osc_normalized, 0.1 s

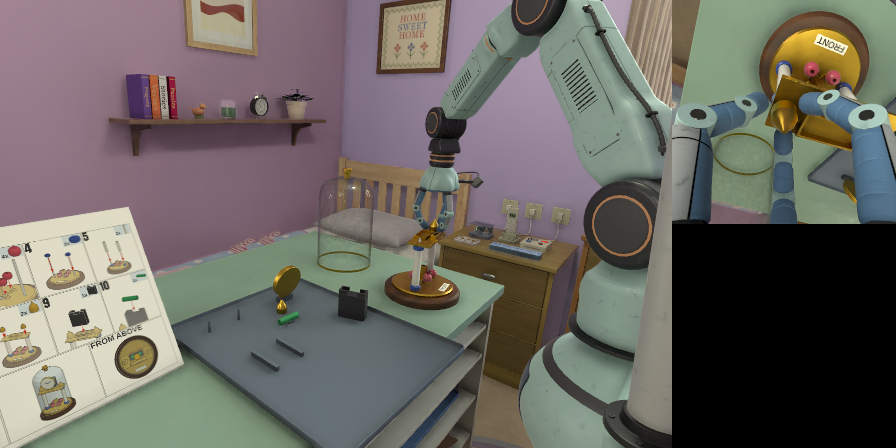R 439 -227 1019, 0 0 -100, -5 100 0, 31, tips 0 -24 147, 20 12 146, -21 11 146. Base. Camera -68 681 1298, 66 -70 -27, -72 -69 3

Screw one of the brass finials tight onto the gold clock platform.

[-0.001, 0.004, 0.009, 0.000, 0.000, 0.000, 0.56, 0.000, 0.000, 0.000, 0.000, 0.000, 0.000, -0.003, 0.007, -0.001, 0.000, 0.000, 0.000]
